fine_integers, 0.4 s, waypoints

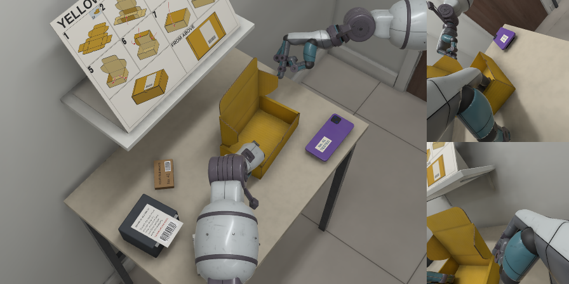R 859 -164 134, -4 81 -58, 100 8 4, 0, tips 29 54 100, 26 60 154, 9 54 93. L 791 118 27, 36 2 -93, -3 100 2, 73, tips 22 -10 153, 30 -103 154, 6 -106 154. Base. Camera 323 661 1338, 38 -37 -85, -75 -66 -5
85876,-16412,13379,-15648,-17285,-8547,0,2921,5444,9980,2580,5968,15363,855,5435,9331,79052,11813,2683,-325,27778,277,7332,2155,-1043,15316,2960,-10256,15450,589,-10574,15443,0,0,0

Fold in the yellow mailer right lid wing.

85358,-13543,12879,-16500,-16879,-9739,0,2970,5465,9931,2633,5892,15336,802,5419,9322,79213,11743,326,-206,27837,978,8490,2211,-1150,15393,3581,-12514,15303,588,-10552,15439,-1,-6,-7
